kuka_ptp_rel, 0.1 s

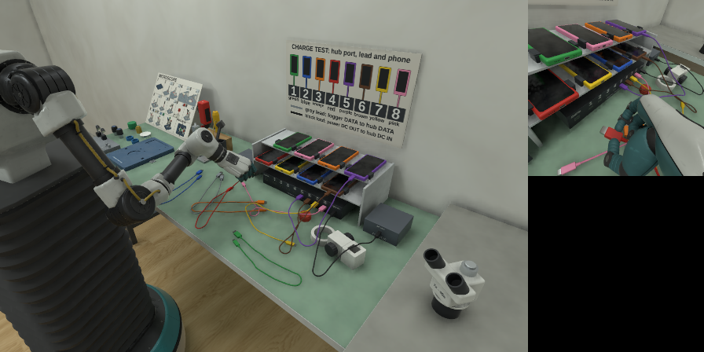R joints -3 28 104 -12 -79 105, 428 -467 840, 44 1 -90, 3 -100 0, 4, tips 19 33 106, 18 60 108, 6 45 63, -10 42 56, -22 41 51. Torso joints 359. Base. Camera -433 -944 1442, 77 36 -52, 41 -91 -4

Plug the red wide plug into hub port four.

PTP_REL {A1 0.99, A2 2.55, A3 -2.39, A4 2.06, A5 -0.54, A6 2.01}
GRIP(0.0)
